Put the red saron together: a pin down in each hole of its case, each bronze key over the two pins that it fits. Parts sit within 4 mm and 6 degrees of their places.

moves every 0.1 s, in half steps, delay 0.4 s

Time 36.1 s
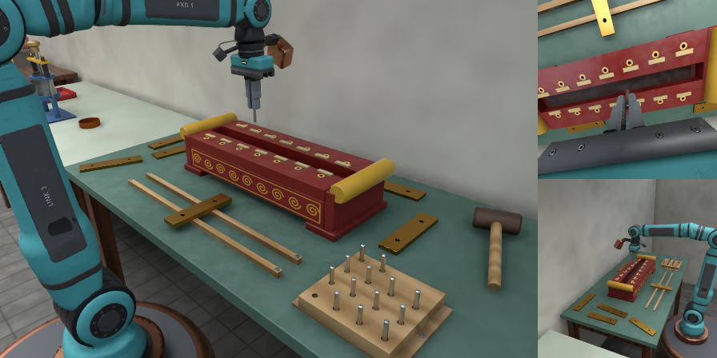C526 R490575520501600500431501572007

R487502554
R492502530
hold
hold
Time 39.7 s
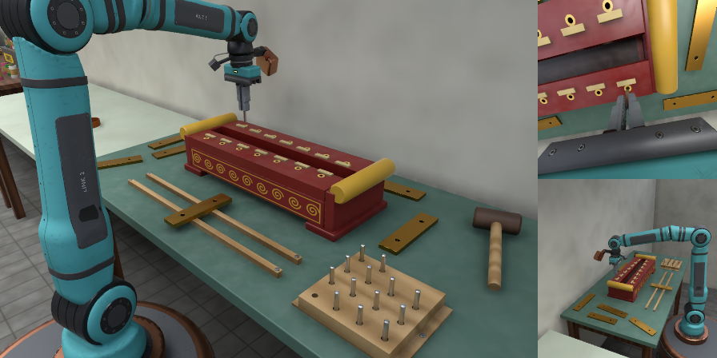C526 R481589559500600500430500572007

R499532498
R499536498
R499540498
R502542499
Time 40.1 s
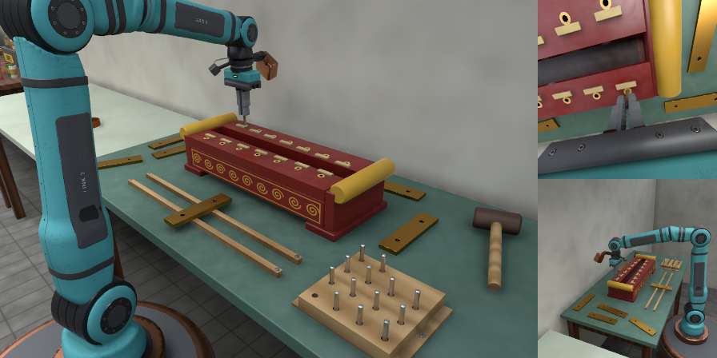C526 R481592559500600500430500571007

R500536497
hold
hold
hold
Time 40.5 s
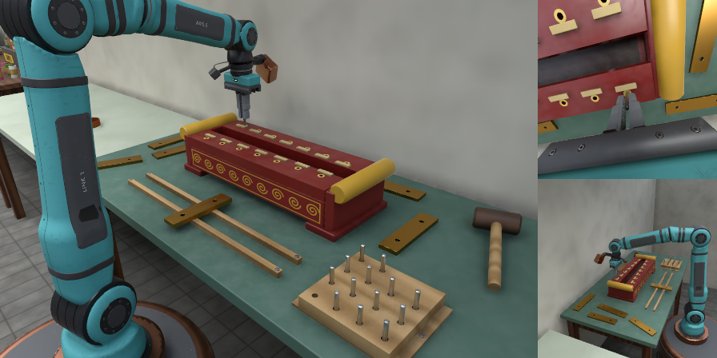C526 R481595559501600501430500571007

hold
R499522498
R499528498
R499532498
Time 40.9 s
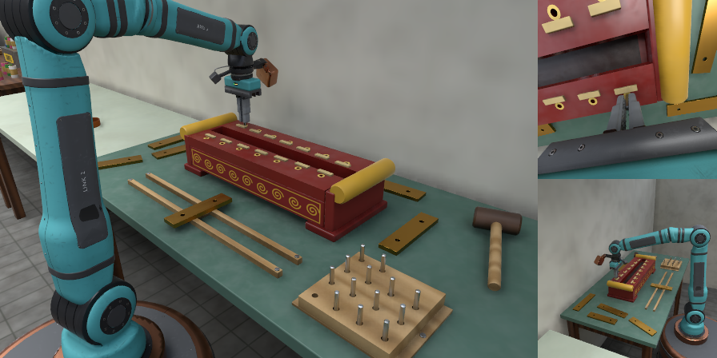C526 R481597559500600501430500571007

R500534497
hold
hold
R500516497
R500508497
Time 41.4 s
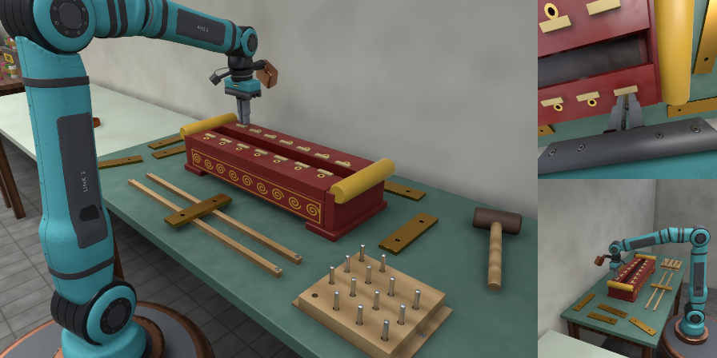C526 R481599559500600501430500571007

R500502497
R500496497
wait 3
R500494497500500500515
hold
R499496498
hold
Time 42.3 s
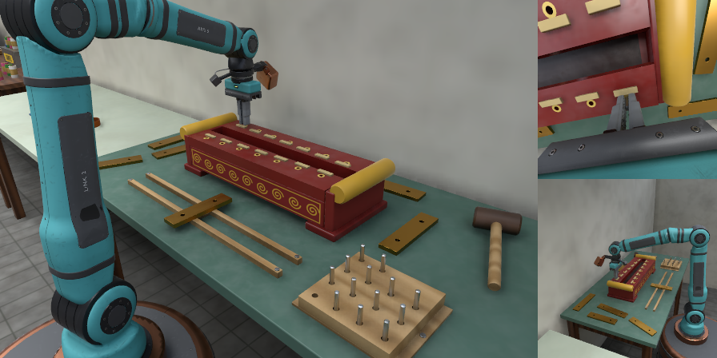C526 R481599559500600500430500571007

R499494498
R499474498
R500450497
R501428492
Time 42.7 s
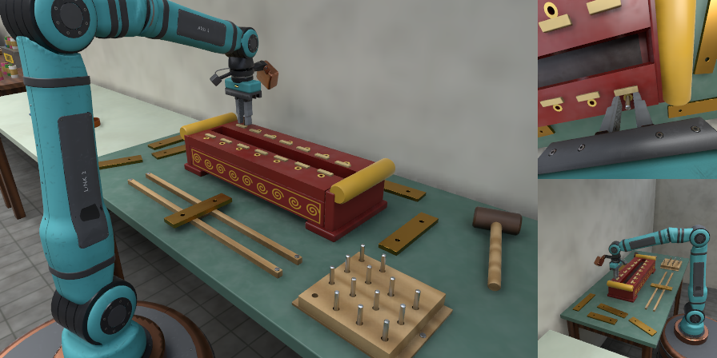C526 R481599559500600500430500572022

R503420480
R511434453
R520452422
R529474389
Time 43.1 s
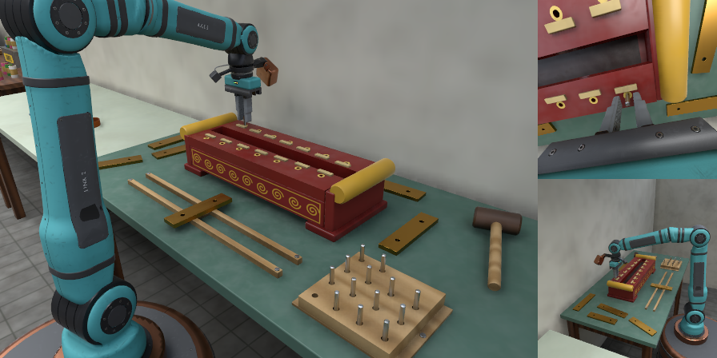C526 R481595559500600500430500571022

R534488368
R537494356
R536496351
R538498350
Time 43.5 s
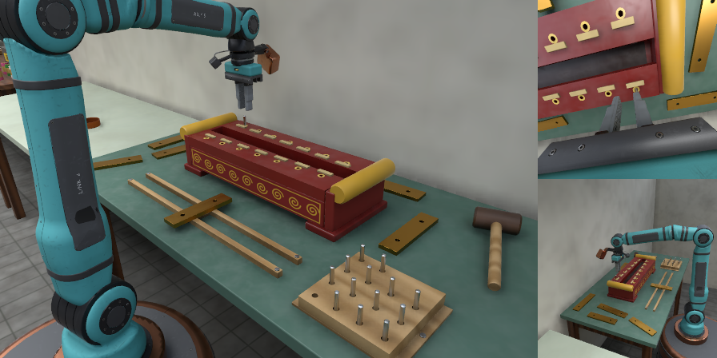C526 R483586552500600500430500572022

R538498350
R539498347
R539498347
R539498347
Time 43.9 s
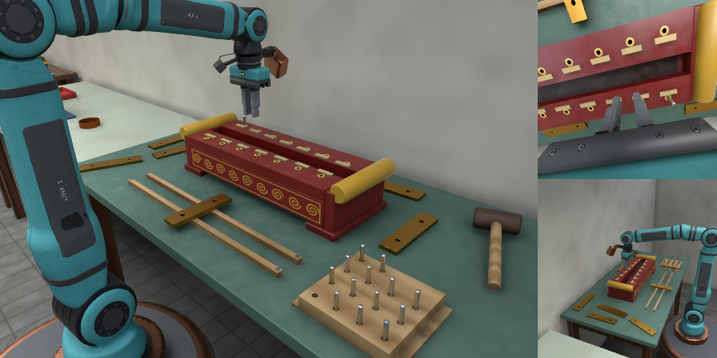C526 R489585531500600501430499572022

R537498348
R538498350
R538498350
R539498347
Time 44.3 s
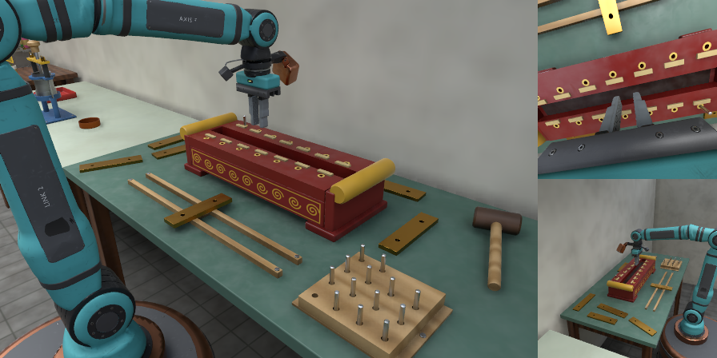C526 R495585508500600501430499572022

R539498347
R539498347
R539498347
R540500349
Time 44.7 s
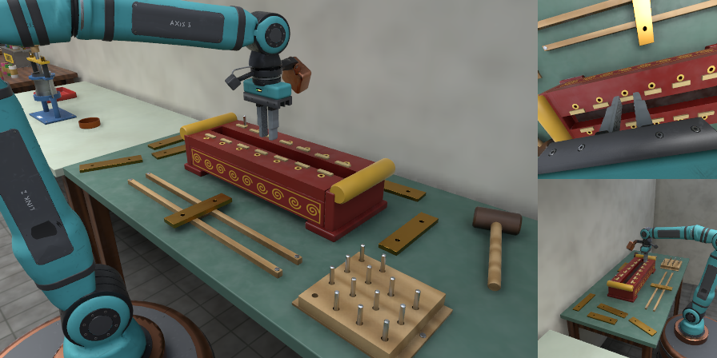C526 R500585489500600501430499572022

R540500349
R540500349
R539498347
R539500347
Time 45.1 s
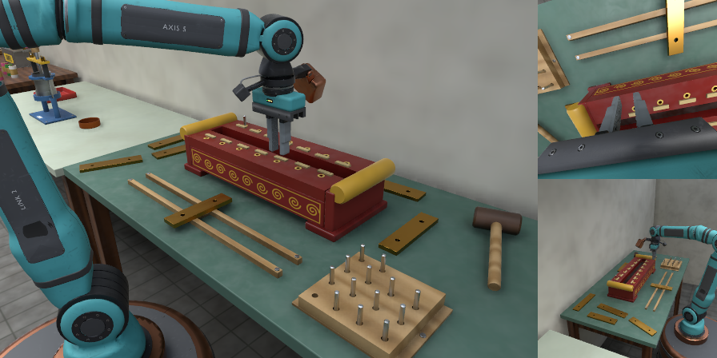C526 R506585463500600501430499572022

R539500347
R539504347
R539510347
R538520350
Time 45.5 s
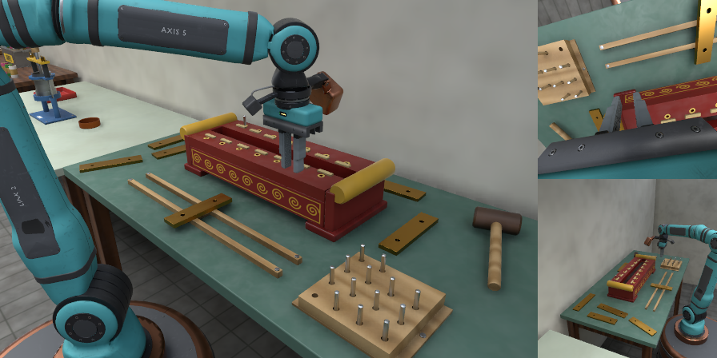C526 R512585440500600501430499572022

R538530353
R537544356
R535560362
R530582380
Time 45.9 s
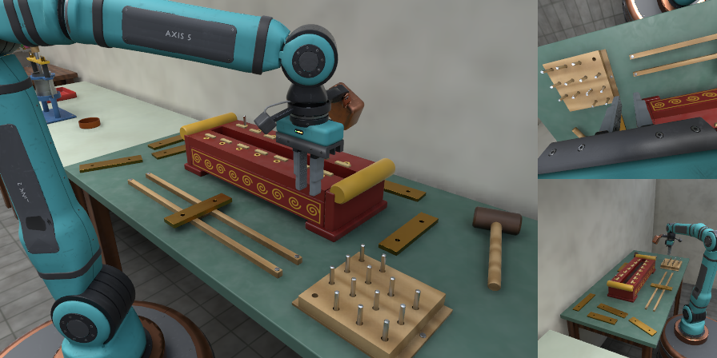C526 R518586418500600501430499572022

R525600401
R517606431
R510602459
R503584480
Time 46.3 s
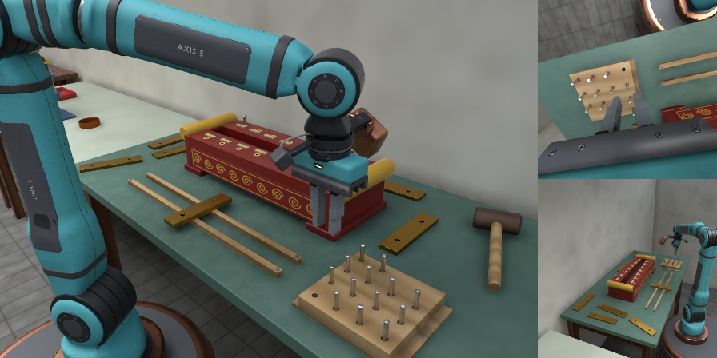C526 R524593396500600501430499572022

R500568493
R498552497
R499540498
R497526500
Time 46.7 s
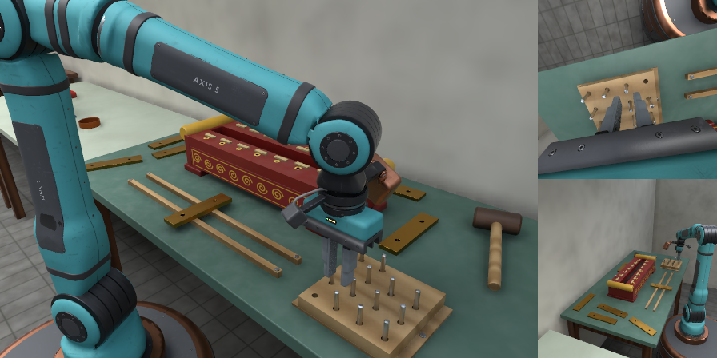C526 R527607386500600501430499572022

R498514501
hold
hold
hold
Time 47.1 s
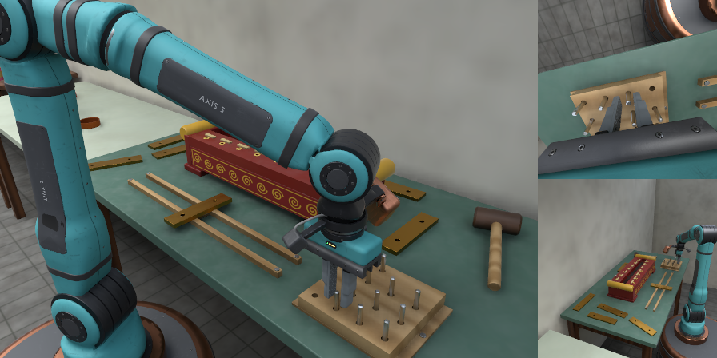C526 R527617385500600500430500571022

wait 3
R497496502
hold
hold
R497498500500500500478
R497498500
hold
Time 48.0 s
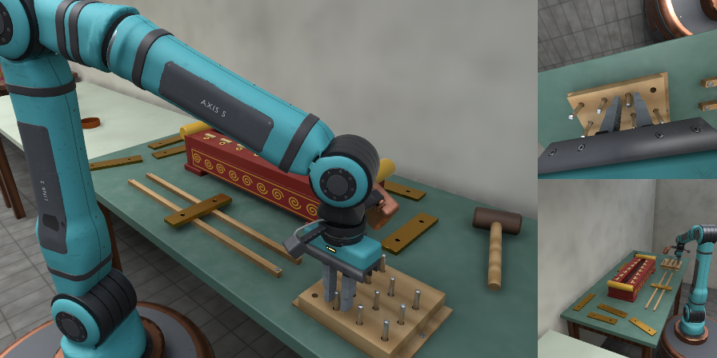C526 R527619385500600500430500571022

hold
R497486500
R497464500
R497434502
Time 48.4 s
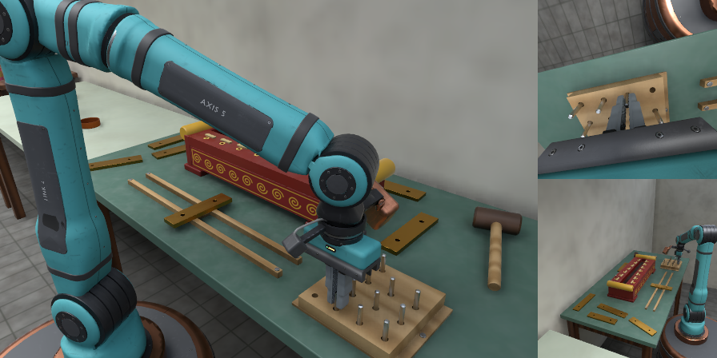C526 R527618385500600500430500571007

R496406505
R488384518
R480372537
R466374563
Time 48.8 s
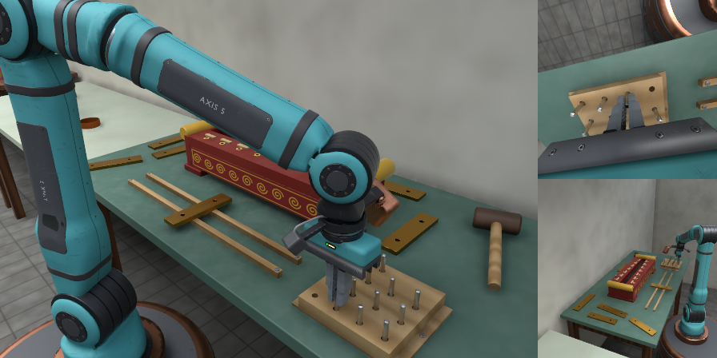C526 R527616385500600500430500571007

R454388587
R445406608
R438428623
R432448632
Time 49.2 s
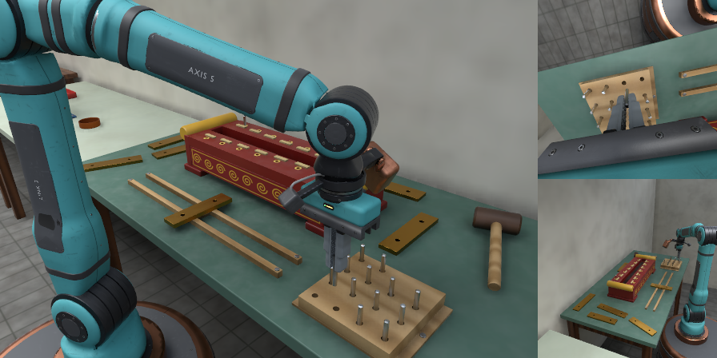C526 R525600388500600500430500572007

R431464638
R428476640
R427484643
R427492643
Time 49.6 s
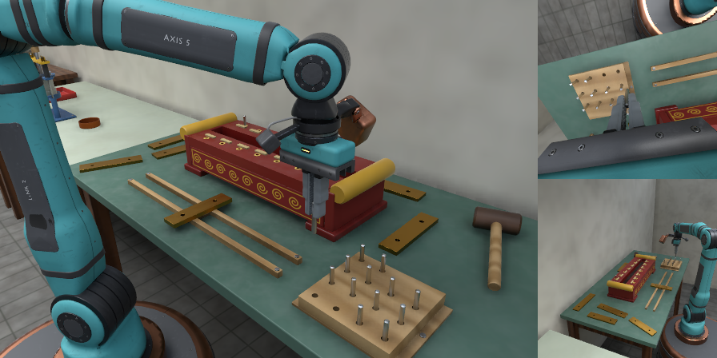C526 R518586404500600500430500571007

R427496643
R427498643
R427498643
R428500644
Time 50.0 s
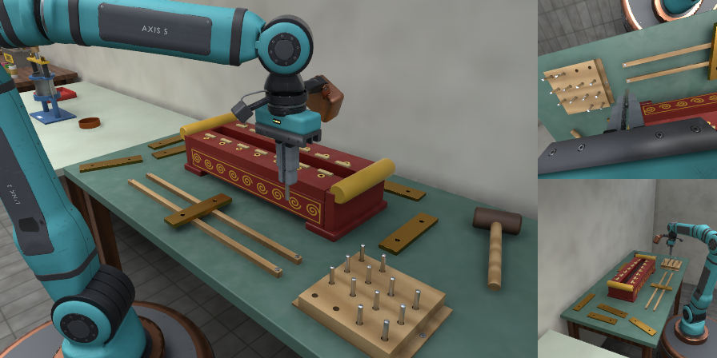C526 R509582423500600499430501572007

R428500644
R428500644
R427500643
R427500643
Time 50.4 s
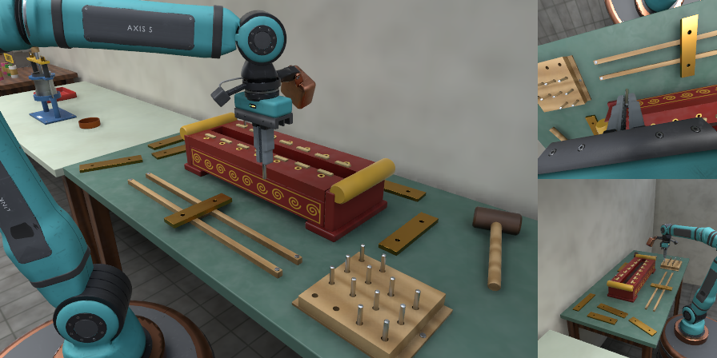C526 R498581445500600499430501571007

R427500643
R428500644
R428500644
R428500644
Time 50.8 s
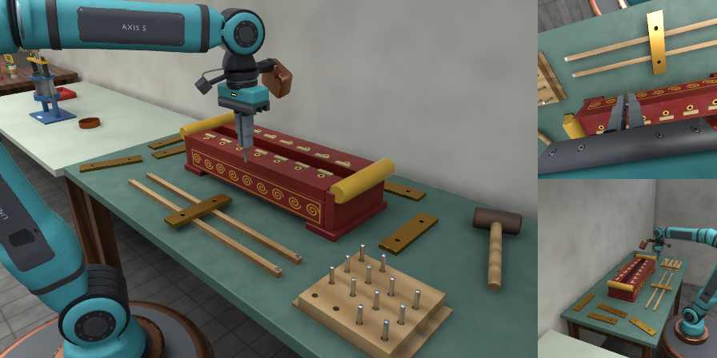C526 R486581469500600499430501571007

R428502644
R428504644
R428506644
R429508642
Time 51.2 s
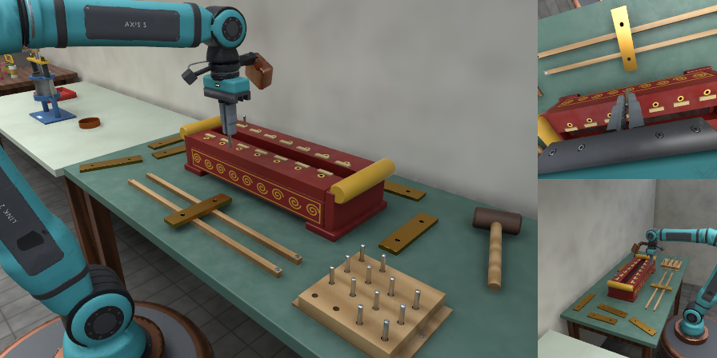C526 R476582491500600499430501571007

R431512638
R439516622
R449522600
R464526570
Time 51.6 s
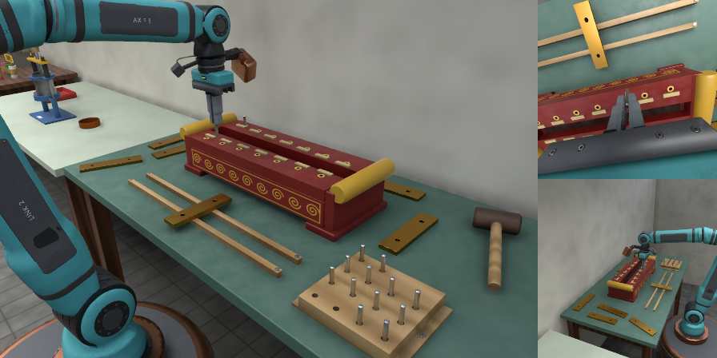C526 R465582512500600499430501571007

R479528542
R490526520
hold
hold
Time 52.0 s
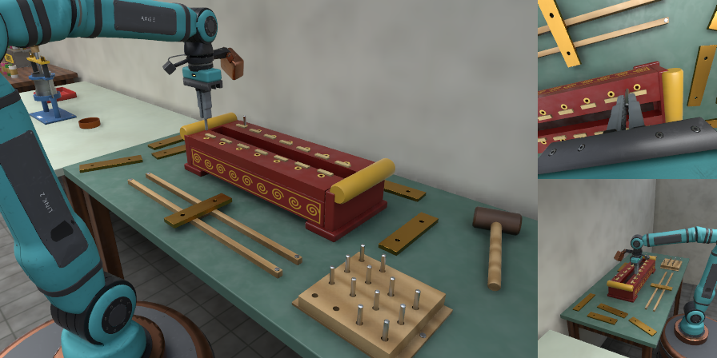C526 R457585530500600500430501571007

hold
hold
hold
hold
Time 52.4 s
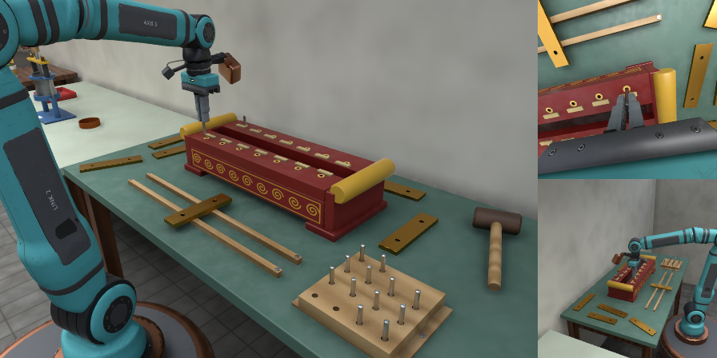C526 R455588534500600500430500571007

hold
R500498497
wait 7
R500500497
R503500498
hold
hold
hold
hold
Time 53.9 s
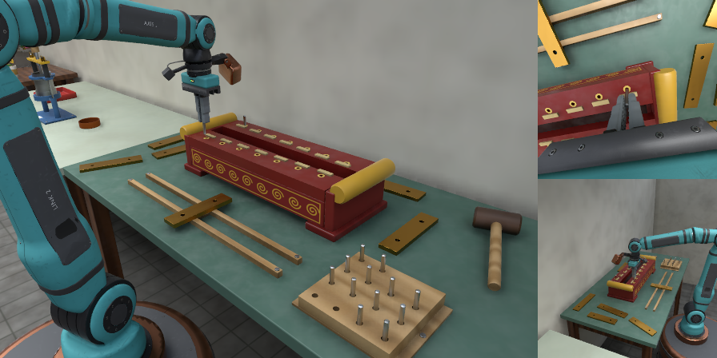C526 R455589534500600500430500571007

R500506500
R500514500
R500522500
R500526500
R500528500
R500528500
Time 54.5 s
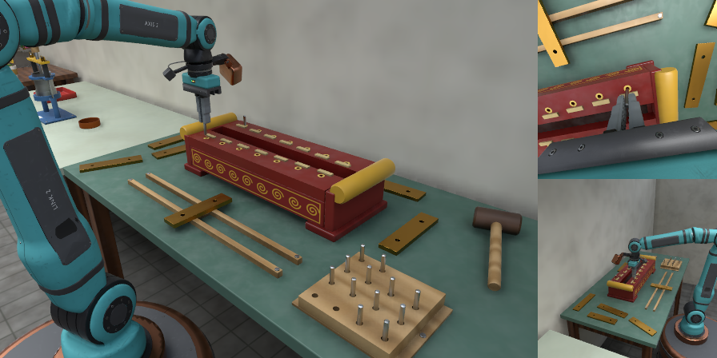C526 R456589534500600500430500571007

R499532498
R499536498
R499542498
R499544498
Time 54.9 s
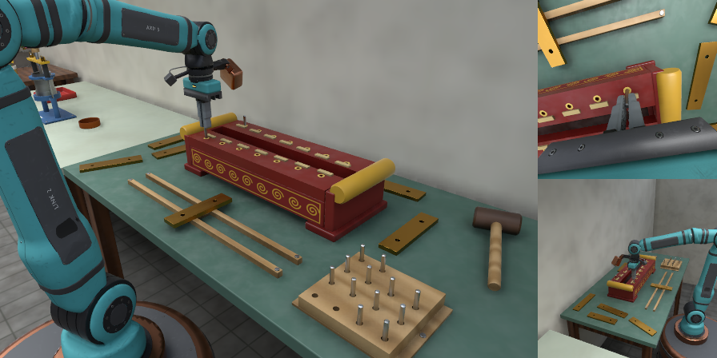C526 R456593534500600500430500571007

R499542498
R499540498
R499532498
R499524498
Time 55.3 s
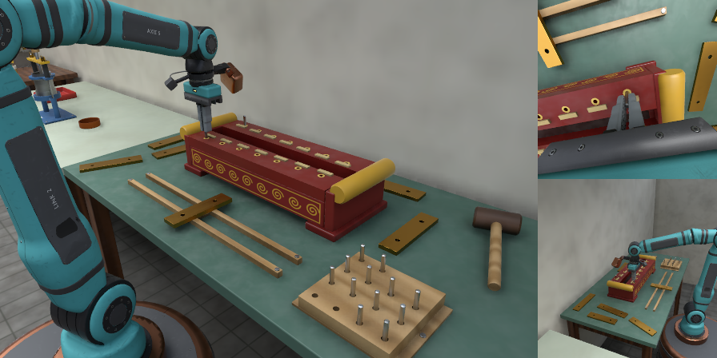C526 R456596534500600500430500571007

R499516498
R499508498
R499502498
R499496498
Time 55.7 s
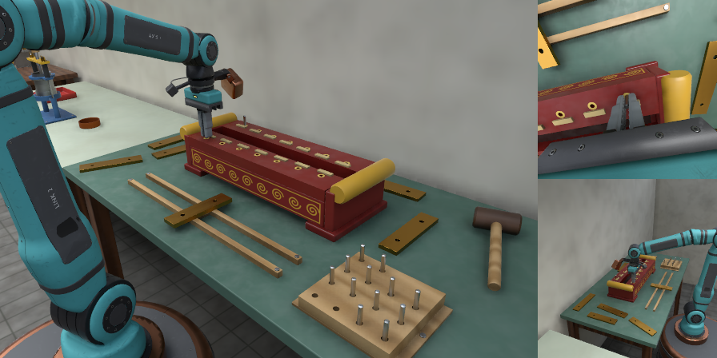C526 R456599534500600500430500571007

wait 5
R499494498
hold
hold
R499494498500500500515
hold
hold
hold
R499486498
R499462498
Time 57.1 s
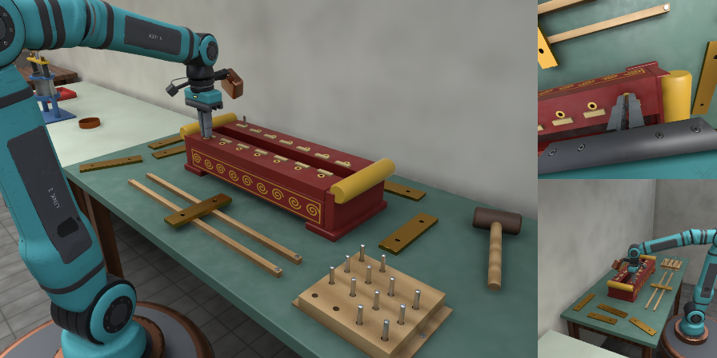C526 R456599534500600500430500571007

R499436496
R501412494
R508412480
R519428457
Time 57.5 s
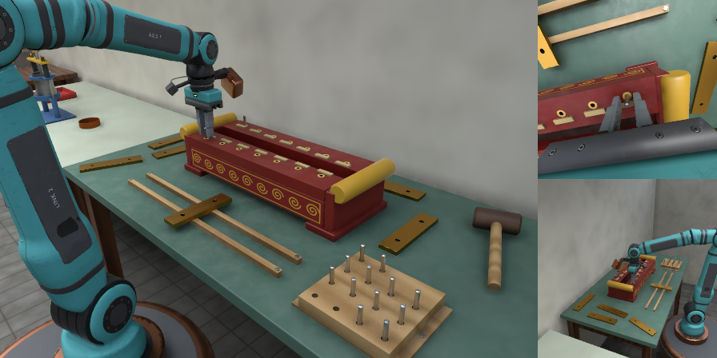C526 R456598535500600500430500571022

R534452427
R550474398
R559488377
R566494365
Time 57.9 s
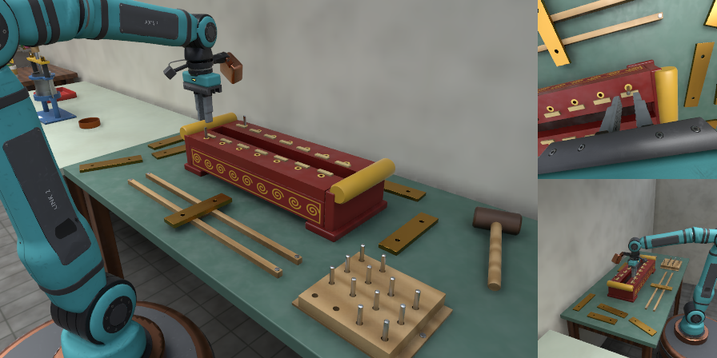C526 R456588534500600500430500571022

R568498361
R569498360
R569498360
R568500358
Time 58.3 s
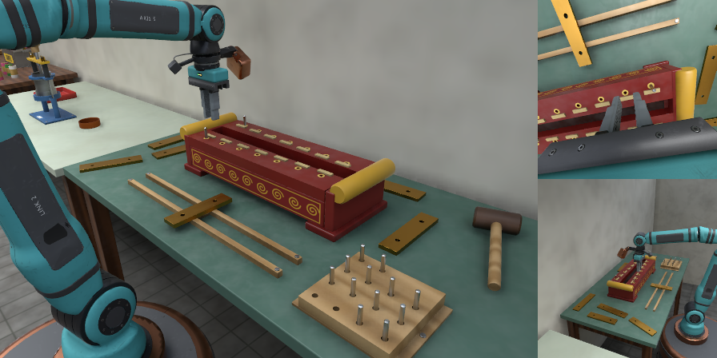C526 R464582519499600501430499572022

R568500358
R568500358
R568500358
R568500358
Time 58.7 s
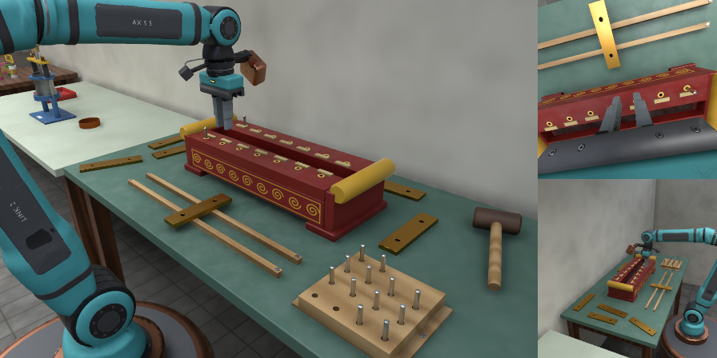C526 R473582501499600501430499572022

R567498356
R568498358
R568498358
R568500358
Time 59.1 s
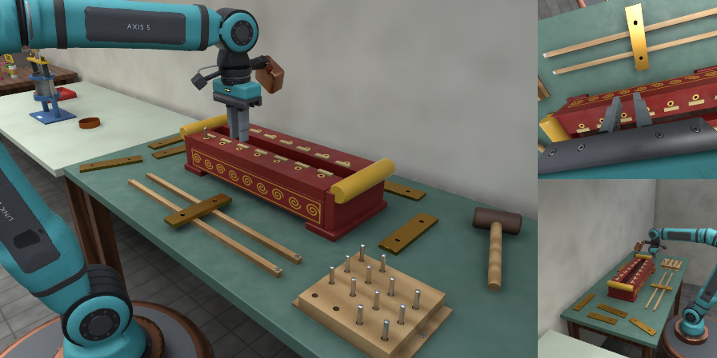C526 R485582477499600501430499572022

R568500358
R570500357
R570498357
R570500357
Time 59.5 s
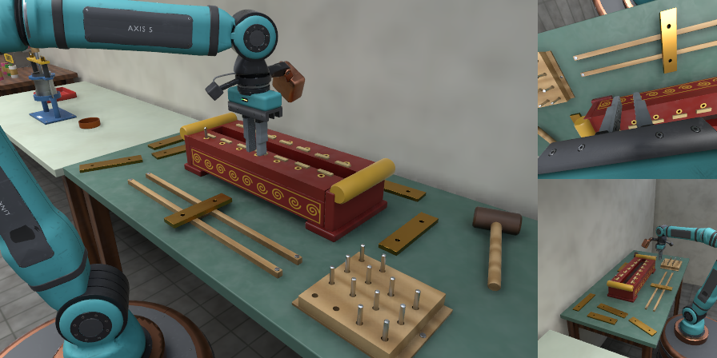C526 R495582456499600501430499572022

R570500357
R568502358
R568506358
R568512358
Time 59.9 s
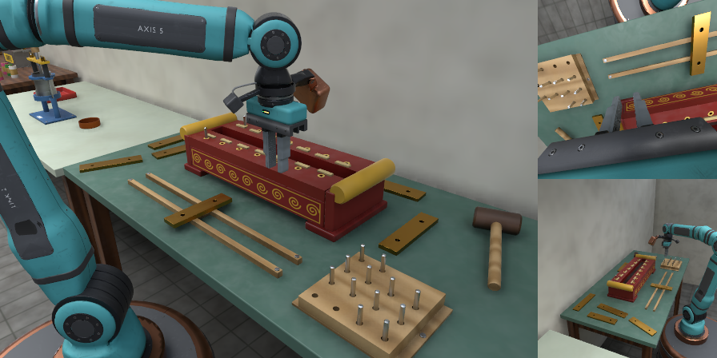C526 R505582435499600501430499572022

R567520359
R568530361
R564544366
R562562373
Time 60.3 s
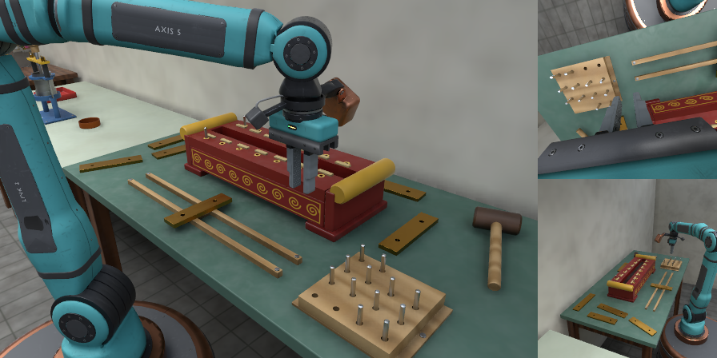C526 R516583414500600501430499572022

R554582386
R546602403
R533612430
R520610456
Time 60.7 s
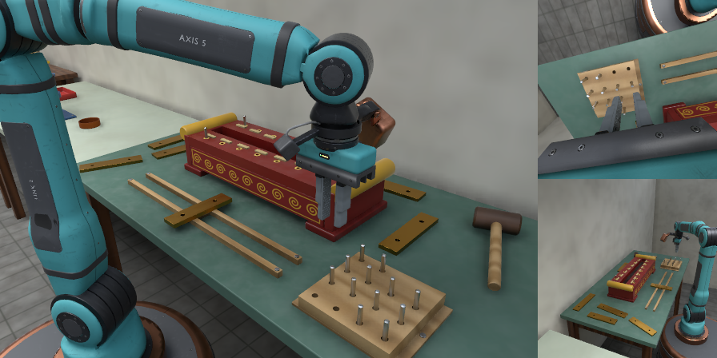C526 R525586396500600501430499572022

R510596476
R503578490
R500560497
R497548500
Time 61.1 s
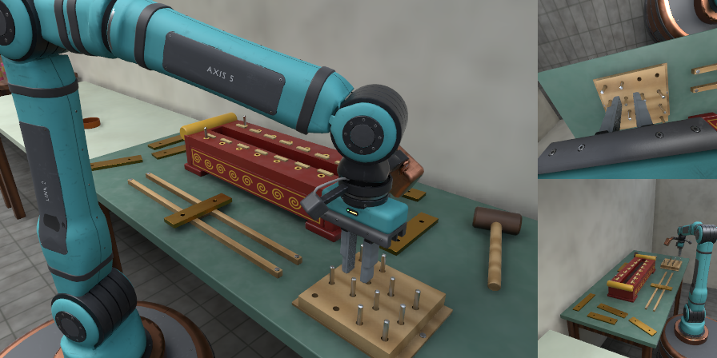C526 R533600380499600501430499572022

R497534500
R497520500
hold
hold
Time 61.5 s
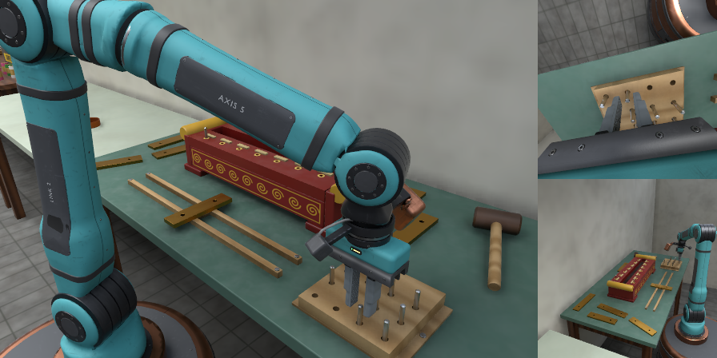C526 R534615377500600500430499572022

hold
R498498501
hold
hold
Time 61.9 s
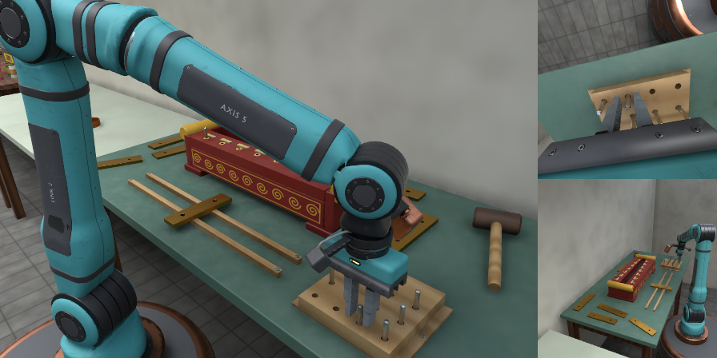C526 R534618377500600500430500571022

hold
R498498501
hold
hold
R497498502500502500478
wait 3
R497486500
R497466500
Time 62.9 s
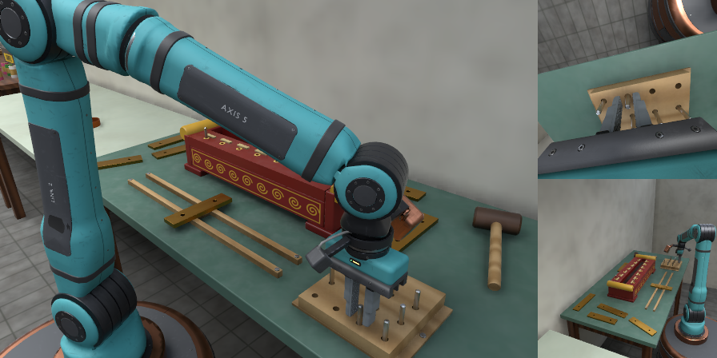C526 R534619377500600500430500572010

R498436501
R498406504
R493384517
R488372538
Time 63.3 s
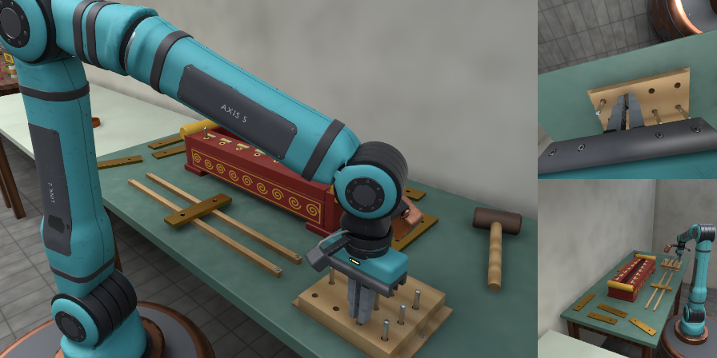C526 R534618377500600500431500572007

R480374566
R475388592
R468406614
R465428630
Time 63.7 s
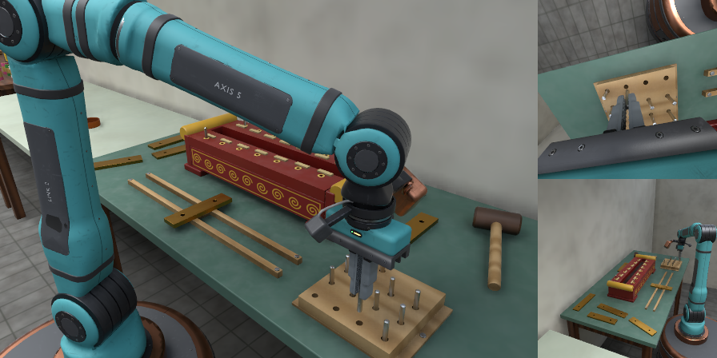C526 R534605378500600500431500572007

R462446640
R460462647
R459474649
R459482652502500499500
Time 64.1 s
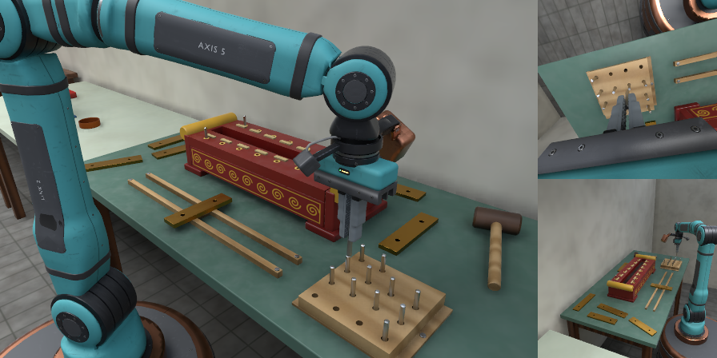C526 R531590389500600500431500572007

R459490652
R459494652
R459498652
R459498652
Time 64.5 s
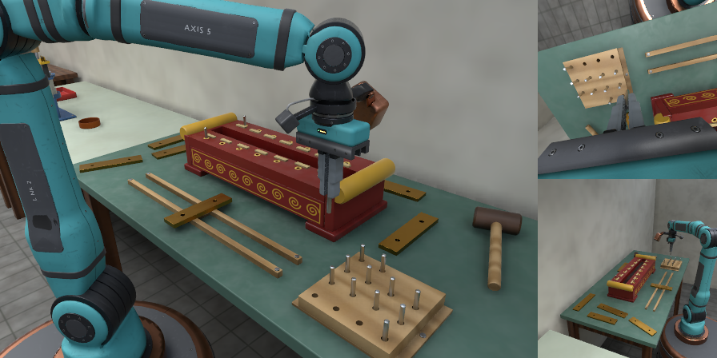C526 R525582414500600499431500572007

R460500654
R458500655
R458500655
R457500653
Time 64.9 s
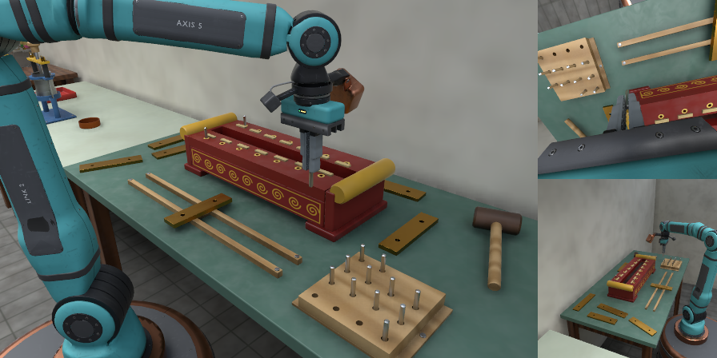C526 R519581437500600499431501572007

R459500652
R459500652
R460500654
R460498654
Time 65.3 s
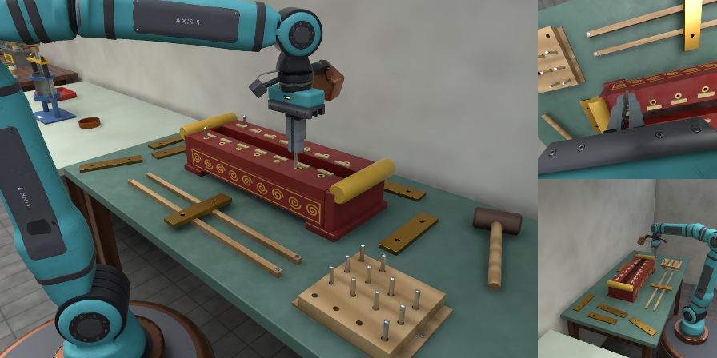C526 R514581460500600499431501572007

R460500654
R460500654
R460500654
R460502654
